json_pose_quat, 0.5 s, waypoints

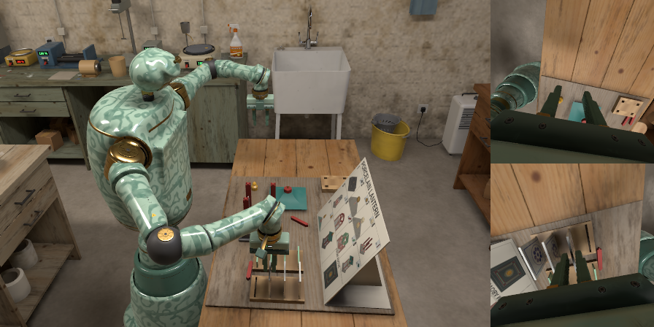R 484 -307 937, 0 0 -100, -100 -6 0, 13. L 374 388 1067, 0 0 -100, 100 7 0, 40. Base. Camera 581 -1159 1839, -15 83 -53, 99 15 -4
{"right": {"position": [0.484, -0.307, 0.937], "rotation": [0.003, 0.730, -0.684, 0.000], "gripper": 0.013}, "left": {"position": [0.374, 0.388, 1.067], "rotation": [0.001, -0.684, -0.730, -0.002], "gripper": 0.040}, "base": [0.000, 0.000, 0.000]}

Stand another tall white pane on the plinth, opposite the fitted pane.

{"right": {"position": [0.484, -0.306, 0.914], "rotation": [0.002, 0.730, -0.684, 0.001]}, "left": {"position": [0.375, 0.388, 1.067]}}
